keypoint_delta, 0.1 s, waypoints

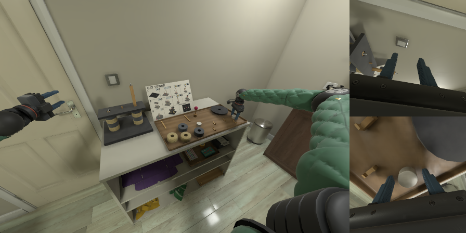R 533 586 859, 0 100 0, -8 0 100, 62. L -569 247 520, 6 0 100, 0 -100 0, 44. Base. Head -22 34. Camera 1467, 0 57 82, 100 0 0

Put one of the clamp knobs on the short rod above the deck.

R500500499496500541502500461 L498499499503502501502502500 B500500500 E501500
